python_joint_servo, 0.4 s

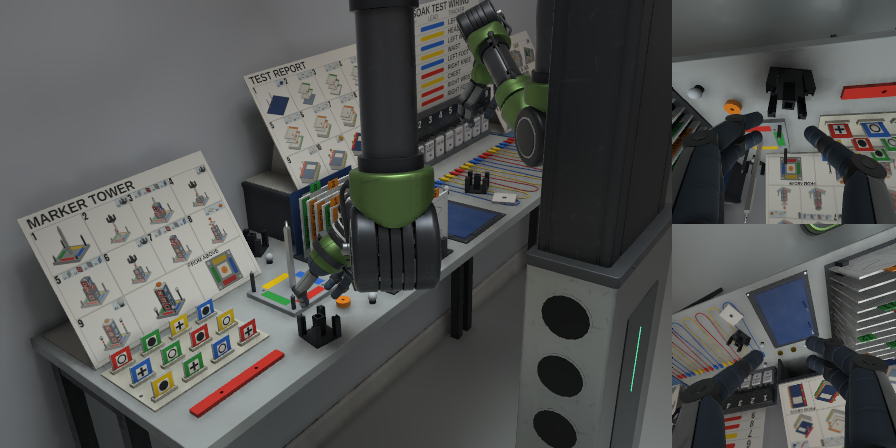R joints 38 -12 132 -30 -89 -116, 337 -472 272, 26 -6 -96, 25 97 1, 46, tips 0 -32 145, 12 32 146, -12 32 146. L joints -51 -20 103 -47 -92 -39, 348 84 82, 45 -9 -89, 21 98 1, 45, tips 0 31 145, 12 -31 147, -12 -31 147. Torso joints 845. Base. Camera -380 841 715, 60 -68 -43, -77 -64 -6
right.servo_j([0.667, -0.216, 2.300, -0.523, -1.547, -2.023])
right.gripper.move(0.046)
right.move_thumb(0.000, -0.032, 0.145)
right.move_index(0.012, 0.032, 0.146)
right.move_middle(-0.012, 0.032, 0.146)
left.servo_j([-0.886, -0.355, 1.791, -0.814, -1.604, -0.679])
left.gripper.move(0.045)
left.move_thumb(0.000, 0.031, 0.145)
left.move_index(0.012, -0.031, 0.147)
left.move_middle(-0.012, -0.031, 0.147)
torso.move(0.845)
base.move(0.000, 0.000, 0.000)

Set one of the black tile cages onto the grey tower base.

right.servo_j([0.770, -0.181, 2.233, -0.516, -1.483, -1.987])
right.gripper.move(0.049)
right.move_thumb(0.000, -0.034, 0.145)
left.servo_j([-0.890, -0.351, 1.761, -0.810, -1.581, -0.643])
left.gripper.move(0.048)
left.move_thumb(0.000, 0.033, 0.146)
left.move_index(0.012, -0.032, 0.147)
left.move_middle(-0.012, -0.032, 0.147)
